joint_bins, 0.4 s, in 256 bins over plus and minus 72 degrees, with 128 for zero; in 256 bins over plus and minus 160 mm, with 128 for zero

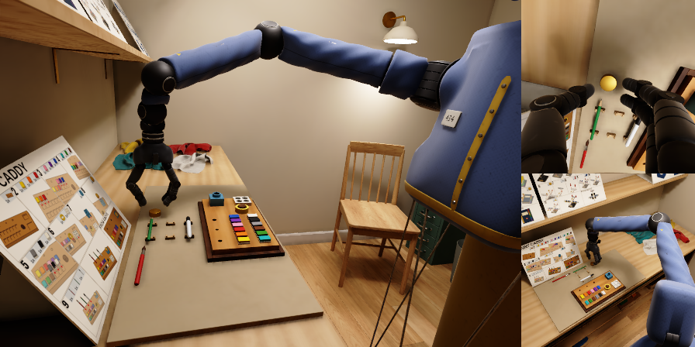R joints 105 27 -124 77 -66 18 -58, 923 -239 867, 0 0 -100, -95 -31 0, 45, tips 0 -34 177, 15 33 178, -15 33 178. Torso joints 658. Base. Camera 740 645 1237, -15 -94 -30, -99 13 8

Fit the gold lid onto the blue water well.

125 127 128 126 130 126 127 75 128 128 128 128 128 128 128 128 128 128 128 128 128
